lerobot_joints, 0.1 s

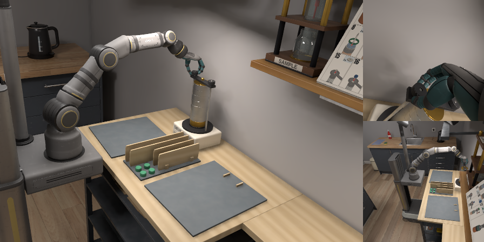R joints -14 38 -8 50 -22 48 47, 696 55 1170, 26 3 -97, 87 -45 22, 25, tips 12 19 105, 21 57 106, 5 57 105. Torso joints 579. Base. Camera -255 -1155 1663, 54 72 -44, 82 -56 8
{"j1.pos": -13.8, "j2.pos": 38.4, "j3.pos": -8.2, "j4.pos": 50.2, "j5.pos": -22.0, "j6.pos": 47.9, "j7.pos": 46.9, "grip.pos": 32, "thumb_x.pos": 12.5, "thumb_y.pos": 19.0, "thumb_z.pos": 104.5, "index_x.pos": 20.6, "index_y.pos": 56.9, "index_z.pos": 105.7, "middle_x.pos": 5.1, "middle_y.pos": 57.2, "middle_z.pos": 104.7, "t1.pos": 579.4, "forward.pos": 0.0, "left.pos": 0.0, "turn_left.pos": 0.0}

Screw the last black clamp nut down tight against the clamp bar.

{"j1.pos": -17.9, "j2.pos": 49.1, "j3.pos": -14.8, "j4.pos": 31.9, "j5.pos": -23.7, "j6.pos": 65.5, "j7.pos": 65.7, "grip.pos": 13, "thumb_x.pos": 13.9, "thumb_y.pos": 32.7, "thumb_z.pos": 101.6, "index_x.pos": 19.3, "index_y.pos": 48.6, "index_z.pos": 103.7, "middle_x.pos": 5.0, "middle_y.pos": 51.2, "middle_z.pos": 103.0, "t1.pos": 579.5, "forward.pos": 0.0, "left.pos": -0.1, "turn_left.pos": 0.0}
